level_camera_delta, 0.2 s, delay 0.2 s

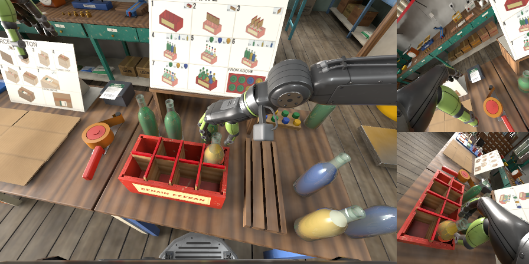R 52 373 272, -1 100 0, -93 -1 38, 38, tips 15 20 124, 24 73 126, 7 74 125, -10 40 66, -22 39 60. L -386 184 424, 0 100 0, 1 0 -100, 96, tips 15 12 123, 21 -106 124, 4 -106 125, -13 -107 122, -28 -104 102. Base. Head 0 52. Camera 600, 0 79 62, 100 0 0

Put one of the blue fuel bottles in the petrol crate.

R538460493500504500504t500498500i500502500m500502500r500500499l500500500 L500500500 E500500
